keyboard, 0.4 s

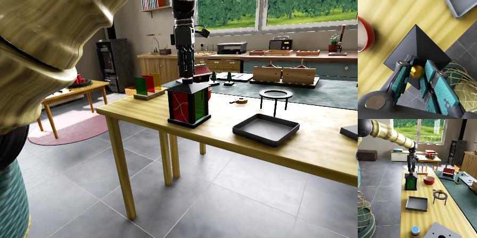R 21 137 784, 1 100 0, -22 0 -98, 25. Camera 334, -3 38 92, 100 7 0

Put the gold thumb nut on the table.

> r2 w1 q44 x25
